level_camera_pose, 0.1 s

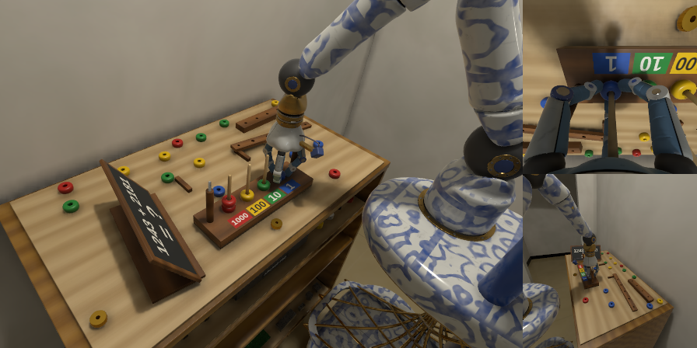R 97 515 620, 0 100 0, -97 0 -26, 26, tips 0 -20 146, 19 11 146, -18 10 146. Base. Camera 570, 6 64 76, 100 -10 0
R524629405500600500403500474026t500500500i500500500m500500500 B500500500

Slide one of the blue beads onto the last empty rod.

R524628405500600500403500474011t500504498i494497497m507497497
